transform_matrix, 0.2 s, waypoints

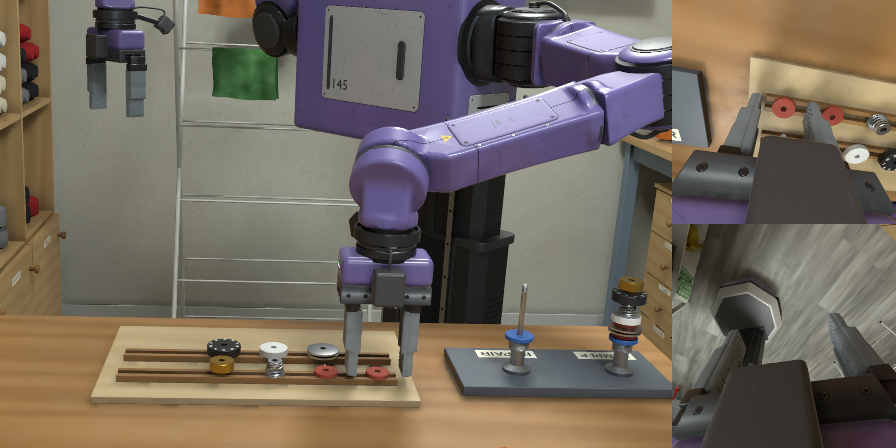R 362 -340 219, 0 0 -100, 0 -100 0, 94. L 500 351 33, 0 0 -100, 73 -68 0, 48. Base. Camera 1221 926 420, -72 -65 -25, -68 73 5
right matrix: 1.000 0.000 0.001 0.362 0.000 -1.000 0.000 -0.340 0.001 0.000 -1.000 0.219; gripper: 0.094
left matrix: 0.683 0.731 0.001 0.500 0.731 -0.683 0.000 0.351 0.001 0.000 -1.000 0.033; gripper: 0.048
base: 0.000 0.000 0.000

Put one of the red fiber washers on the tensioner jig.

left matrix: 0.683 0.731 0.001 0.500 0.731 -0.683 0.000 0.351 0.001 0.001 -1.000 0.029
